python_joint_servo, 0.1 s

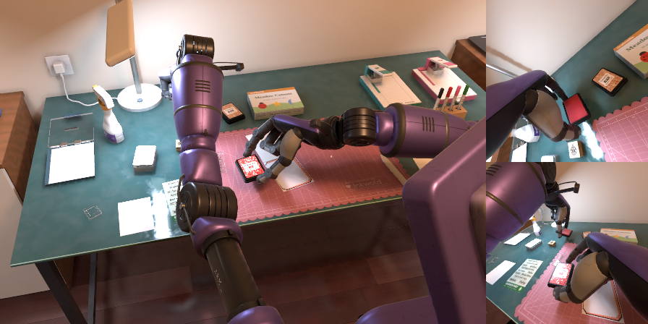R joints 104 14 -81 93 56 -51 95, 848 247 74, -7 68 -73, 99 14 3, 60, tips 27 23 218, 26 140 219, 11 79 110, -18 75 98, -38 73 89. L joints 100 10 -27 39 16 -86 11, 1150 415 65, -8 14 -99, -99 -14 6, 63, tips 26 -21 218, 26 -141 219, 11 -79 109, -18 -76 98, -39 -73 89. Torso joints 154. Camera -71 474 967, 72 -15 -68, -21 -98 -1
right.servo_j([1.822, 0.238, -1.421, 1.619, 0.981, -0.884, 1.658])
right.gripper.move(0.060)
right.move_thumb(0.027, 0.023, 0.218)
right.move_index(0.026, 0.140, 0.219)
right.move_middle(0.011, 0.079, 0.110)
right.move_ring(-0.018, 0.075, 0.098)
right.move_little(-0.038, 0.073, 0.089)
left.servo_j([1.743, 0.180, -0.474, 0.677, 0.278, -1.505, 0.192])
left.gripper.move(0.063)
left.move_thumb(0.026, -0.021, 0.218)
left.move_index(0.026, -0.141, 0.219)
left.move_middle(0.011, -0.079, 0.109)
left.move_ring(-0.018, -0.076, 0.098)
left.move_little(-0.039, -0.073, 0.089)
torso.move(0.154)

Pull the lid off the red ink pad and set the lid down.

right.servo_j([1.812, 0.231, -1.435, 1.641, 0.997, -0.899, 1.640])
right.gripper.move(0.046)
right.move_thumb(0.028, 0.042, 0.215)
right.move_index(0.027, 0.120, 0.218)
right.move_ring(-0.018, 0.076, 0.098)
left.servo_j([1.691, 0.218, -0.490, 0.746, 0.252, -1.457, 0.192])
left.gripper.move(0.048)
left.move_thumb(0.027, -0.036, 0.217)
left.move_index(0.027, -0.128, 0.218)
left.move_middle(0.011, -0.078, 0.110)
left.move_ring(-0.018, -0.076, 0.097)
left.move_little(-0.038, -0.073, 0.089)
